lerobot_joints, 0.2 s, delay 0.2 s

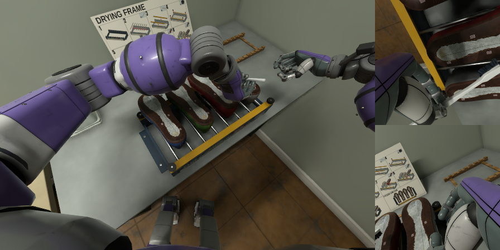R joints 52 53 -21 79 107 -62 7, 544 -261 192, -13 81 -57, 99 12 -5, 13, tips 17 27 107, 17 67 108, 6 44 74, -10 40 66. L joints 82 19 -72 110 54 -64 -123, 475 -144 211, 69 -67 -27, 49 17 85, 0, tips 15 -38 124, 20 -52 125, 4 -52 124, -13 -52 121. Torso joints 467. Base. Head 6 63. Camera 132 6 535, 45 5 -89, 10 -100 0
{"right_j1.pos": 52.4, "right_j2.pos": 52.6, "right_j3.pos": -21.4, "right_j4.pos": 78.8, "right_j5.pos": 107.1, "right_j6.pos": -61.6, "right_j7.pos": 7.2, "right_grip.pos": 13, "right_thumb_x.pos": 17.1, "right_thumb_y.pos": 27.4, "right_thumb_z.pos": 106.6, "right_index_x.pos": 17.4, "right_index_y.pos": 66.6, "right_index_z.pos": 107.9, "right_middle_x.pos": 6.4, "right_middle_y.pos": 43.8, "right_middle_z.pos": 74.3, "right_ring_x.pos": -10.0, "right_ring_y.pos": 40.3, "right_ring_z.pos": 66.1, "left_j1.pos": 82.2, "left_j2.pos": 19.1, "left_j3.pos": -71.8, "left_j4.pos": 109.8, "left_j5.pos": 54.4, "left_j6.pos": -63.7, "left_j7.pos": -123.4, "left_grip.pos": 0, "left_thumb_x.pos": 14.7, "left_thumb_y.pos": -37.9, "left_thumb_z.pos": 123.6, "left_index_x.pos": 20.4, "left_index_y.pos": -52.4, "left_index_z.pos": 124.9, "left_middle_x.pos": 3.9, "left_middle_y.pos": -52.4, "left_middle_z.pos": 124.4, "left_ring_x.pos": -13.1, "left_ring_y.pos": -51.6, "left_ring_z.pos": 120.6, "t1.pos": 467.2, "forward.pos": 0.0, "left.pos": 0.0, "turn_left.pos": 0.0, "pan.pos": 5.7, "tilt.pos": 63.0}

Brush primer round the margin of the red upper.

{"right_j1.pos": 52.3, "right_j2.pos": 52.7, "right_j3.pos": -21.4, "right_j4.pos": 78.8, "right_j5.pos": 107.2, "right_j6.pos": -61.6, "right_j7.pos": 7.2, "right_grip.pos": 13, "right_thumb_x.pos": 17.1, "right_thumb_y.pos": 27.5, "right_thumb_z.pos": 106.6, "right_index_x.pos": 17.4, "right_index_y.pos": 66.6, "right_index_z.pos": 107.9, "right_middle_x.pos": 6.4, "right_middle_y.pos": 43.8, "right_middle_z.pos": 74.4, "right_ring_x.pos": -10.0, "right_ring_y.pos": 40.3, "right_ring_z.pos": 66.2, "left_j1.pos": 78.6, "left_j2.pos": 17.1, "left_j3.pos": -74.9, "left_j4.pos": 110.3, "left_j5.pos": 48.9, "left_j6.pos": -62.4, "left_j7.pos": -121.0, "left_grip.pos": 0, "left_thumb_x.pos": 18.9, "left_thumb_y.pos": -72.9, "left_thumb_z.pos": 104.7, "left_index_x.pos": 19.3, "left_index_y.pos": -29.8, "left_index_z.pos": 112.8, "left_middle_x.pos": 4.6, "left_middle_y.pos": -44.6, "left_middle_z.pos": 120.2, "left_ring_x.pos": -12.1, "left_ring_y.pos": -46.8, "left_ring_z.pos": 118.4, "t1.pos": 467.2, "forward.pos": 0.0, "left.pos": -0.1, "turn_left.pos": 0.0, "pan.pos": 5.7, "tilt.pos": 62.9}
